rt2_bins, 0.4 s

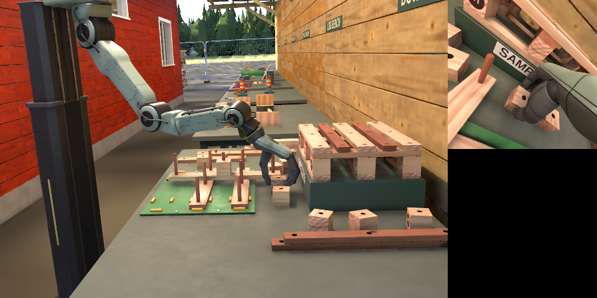R 780 -144 42, 0 0 -100, 99 13 0, 44, tips 20 24 148, 28 87 150, 5 88 150, -17 82 146. Base. Camera 946 -1457 459, -25 94 -22, 97 25 -5

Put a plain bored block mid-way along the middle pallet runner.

0 119 128 179 128 128 128 190 128 131 127 128 125 127 128 126 128 128 127 128 128 128 128
